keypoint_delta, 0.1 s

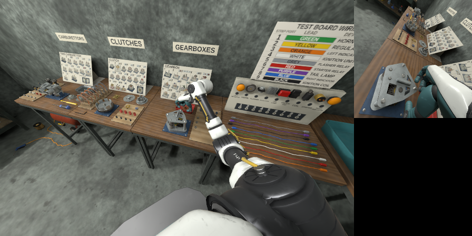R 41 523 578, 0 100 0, -85 0 52, 31, tips 16 14 111, 16 76 108, 6 44 75, -10 40 66, -21 39 59. Base. Head -29 46. Camera 688, 0 72 69, 100 0 0

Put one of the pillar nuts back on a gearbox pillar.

R519500504485500502514500497t500509496i500495499m500500500r500500500l500500500 B500500500
